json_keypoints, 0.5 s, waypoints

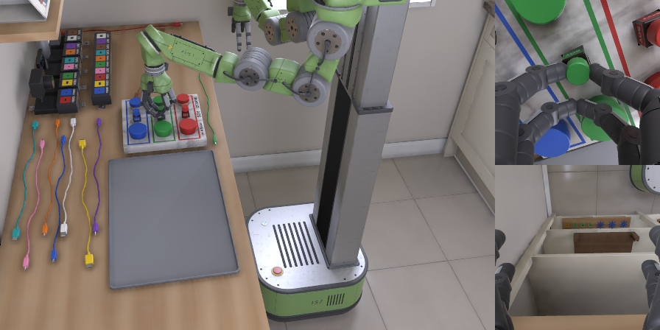R 188 -543 16, 0 0 -100, 0 100 0, 126, tips 18 -74 147, 18 74 147, -18 74 147, -18 -74 147. L 540 -25 65, -1 0 -100, -90 44 1, 15, tips 18 15 145, 18 -16 145, -18 -6 142, -18 5 142. Base. Camera 551 1483 1157, -15 -74 -66, -98 17 3
{"right": {"points": [188.0, -543.4, 136.0, 187.8, -616.3, 15.9, 187.8, -470.2, 16.1], "thumb": [18.4, -73.8, 146.7], "index": [18.4, 73.7, 146.7], "middle": [-18.4, 73.7, 146.7], "ring": [-18.4, -73.7, 146.7]}, "left": {"points": [540.4, -25.2, 185.4, 524.1, -17.3, 65.5, 555.5, -32.7, 65.3], "thumb": [18.4, 15.4, 145.1], "index": [18.4, -15.6, 145.1], "middle": [-18.4, -5.8, 141.9], "ring": [-18.4, 4.6, 141.9]}, "base": [0.0, 0.0, 0.000]}

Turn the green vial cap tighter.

{"right": {"points": [187.8, -543.3, 136.0, 187.6, -616.3, 16.0, 187.7, -470.2, 16.0]}, "left": {"points": [550.6, -35.3, 185.8, 547.0, -25.7, 65.8, 552.5, -45.1, 65.8], "thumb": [18.6, 2.5, 140.4], "index": [18.4, 4.3, 137.3], "middle": [-18.4, 4.3, 138.1], "ring": [-18.4, -5.1, 137.3]}, "base": [0.0, 0.1, 0.000]}
